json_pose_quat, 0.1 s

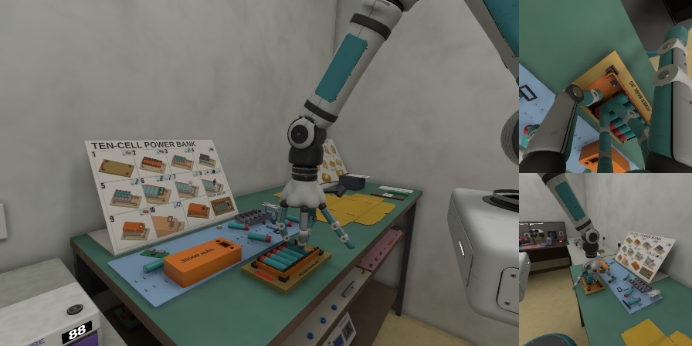R 447 -19 50, 0 0 -100, 13 99 0, 26, tips 0 -21 147, 109 -36 133, 12 17 146, -13 16 146, -111 -36 131. Base. Camera 221 526 305, 53 -83 -16, -84 -54 3
{"arm": {"position": [0.447, -0.019, 0.050], "rotation": [0.001, 0.065, 0.998, 0.000], "gripper": 0.026, "thumb": [0.000, -0.021, 0.147], "index": [0.109, -0.036, 0.133], "middle": [0.012, 0.017, 0.146], "ring": [-0.013, 0.016, 0.146], "little": [-0.111, -0.036, 0.131]}, "base": [0.000, 0.000, 0.000]}

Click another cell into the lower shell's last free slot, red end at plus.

{"arm": {"position": [0.446, -0.019, 0.042], "rotation": [0.000, 0.065, 0.998, -0.001], "gripper": 0.027, "thumb": [0.000, -0.021, 0.146], "index": [0.113, -0.036, 0.129], "middle": [0.013, 0.018, 0.147], "ring": [-0.013, 0.018, 0.147], "little": [-0.112, -0.037, 0.130]}}
